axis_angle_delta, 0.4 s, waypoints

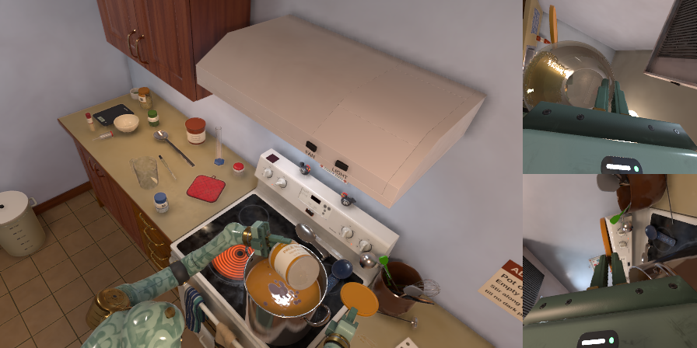R 579 -277 360, 95 19 -26, -26 -5 -97, 8. L 565 -6 453, 31 -88 36, 13 41 90, 7. Base. Camera 7 -360 1375, 54 48 -69, 71 -70 7

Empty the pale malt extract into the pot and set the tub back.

right gripper: 0.0
left position: -0.1 -0.1 0.0; rotation: 0.98 -0.17 -0.09 0.2; gripper: 0.0
